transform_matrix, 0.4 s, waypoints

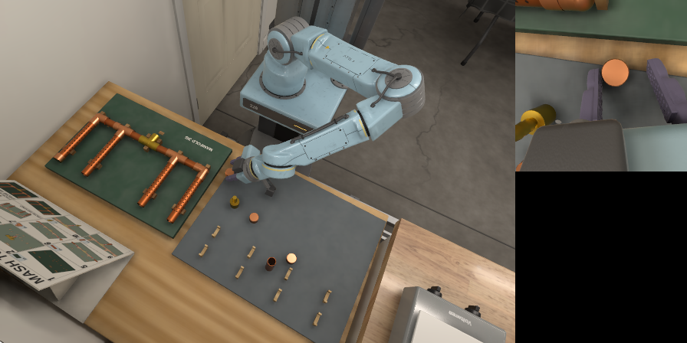R 489 31 25, 17 -63 -76, -96 -27 1, 45. Base. Camera 873 254 883, -45 -17 -88, -46 89 7
matrix: 0.211 -0.963 0.170 0.489 -0.726 -0.270 -0.632 0.031 0.655 0.010 -0.756 0.025; gripper: 0.045
base: 0.000 0.000 0.000

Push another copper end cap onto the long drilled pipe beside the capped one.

matrix: 0.204 -0.965 0.164 0.489 -0.728 -0.262 -0.634 0.031 0.655 0.010 -0.756 0.026; gripper: 0.000
